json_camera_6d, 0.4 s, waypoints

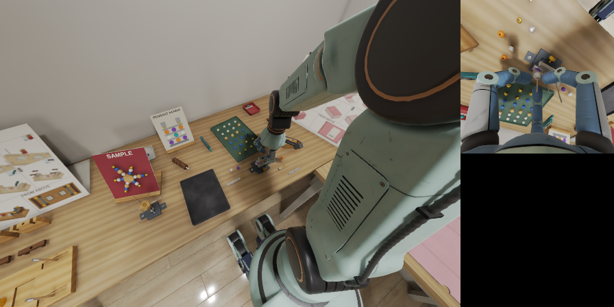R 155 3 638, 1 57 82, -87 40 -27, 19, tips 0 -18 132, 16 8 132, -15 9 132. Base. Head -28 55. Camera 605, 0 -57 -82
{"arm": {"position": [0.155, 0.003, 0.638], "rotation": [0.484, 0.717, -0.502, -0.875, 0.402, -0.270], "gripper": 0.019, "thumb": [0.000, -0.018, 0.132], "index": [0.016, 0.008, 0.132], "middle": [-0.015, 0.009, 0.132]}, "base": [0.000, 0.000, 0.000], "head": [-0.488, 0.961]}

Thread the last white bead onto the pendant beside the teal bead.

{"arm": {"position": [0.152, -0.015, 0.610], "rotation": [0.469, 0.723, -0.507, -0.883, 0.390, -0.261], "gripper": 0.020, "thumb": [0.000, -0.018, 0.132], "index": [0.015, 0.008, 0.132], "middle": [-0.015, 0.009, 0.132]}, "base": [0.000, 0.000, 0.000], "head": [-0.488, 0.961]}
